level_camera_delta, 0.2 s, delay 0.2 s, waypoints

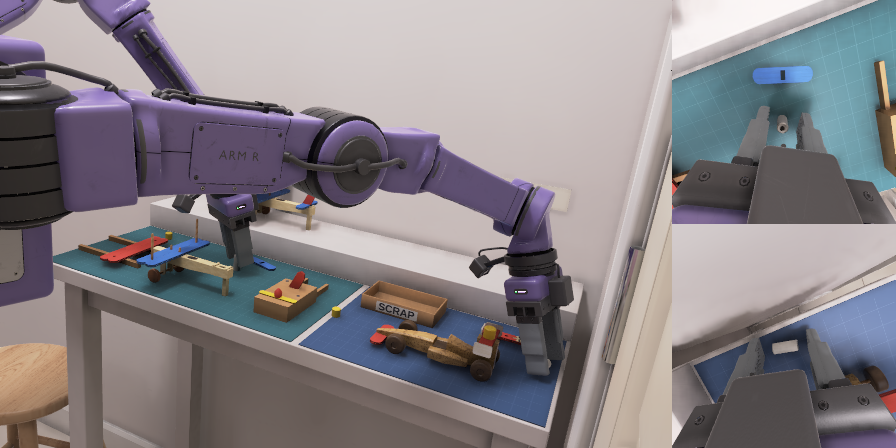R 334 389 743, 26 94 -22, -63 0 -77, 52. L -136 379 1010, 20 97 13, 56 0 -83, 35. Base. Camera 409, 3 29 96, 99 -10 0

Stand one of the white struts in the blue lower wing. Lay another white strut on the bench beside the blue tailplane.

R500502500500498500500 L500502500500499500500 B500500500
